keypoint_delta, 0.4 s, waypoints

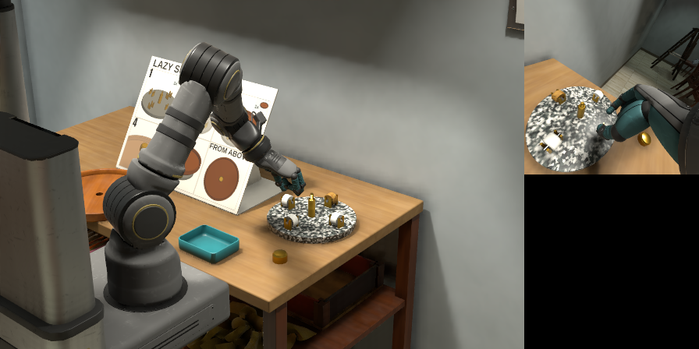R 51 816 1698, 18 92 36, 81 7 -59, 13, tips 14 20 104, 14 55 104, 5 37 62. Base. Camera 917, -1 42 91, 100 1 0

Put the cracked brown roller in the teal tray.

R558530570529489515543485493t498493501i499510502m500500501 B500500500
